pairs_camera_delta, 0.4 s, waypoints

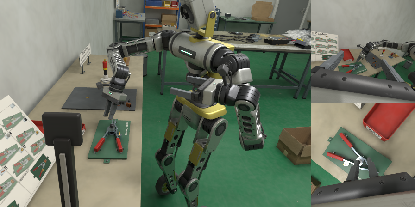R -216 55 1023, -31 93 20, -76 -36 54, 24. L 91 -63 751, -85 -24 48, 53 -40 74, 110. Base. Camera 648, 6 -87 -48

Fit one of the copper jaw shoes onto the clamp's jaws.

R: position x=-25 y=-65 z=+120 rotation rx=+11.5 ry=-14.9 rz=-2.9 | L: position x=+0 y=+0 z=+0 | base forward=+0 left=+0 turn_left=+0.0
